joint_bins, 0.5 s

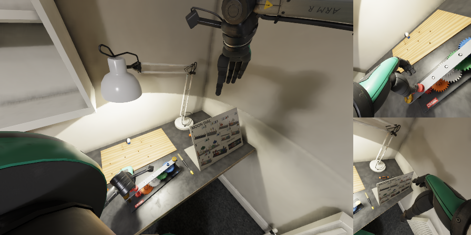R joints 116 8 -88 81 -101 89 -107, 487 83 574, 0 0 -100, 100 0 0, 96, tips 15 -12 123, 21 106 124, 4 106 125, -13 107 122, -28 104 102. L joints -45 16 9 131 -16 -70 70, 222 368 111, -1 -2 -100, -52 -85 2, 32, tips 13 -24 124, 24 -71 125, 7 -70 125, -10 -40 66, -21 -40 59. Torso joints 393. Base. Camera 81 38 726, 70 38 -60, 47 -88 -1

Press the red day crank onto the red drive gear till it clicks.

128 132 129 133 128 128 130 255 128 128 128 128 128 128 128 128 128 128 128 128 128 128 128 124 129 134 146 138 116 120 92 129 130 128 128 127 127 128 127 128 128 128 128 128 128 128 128 128 128 128
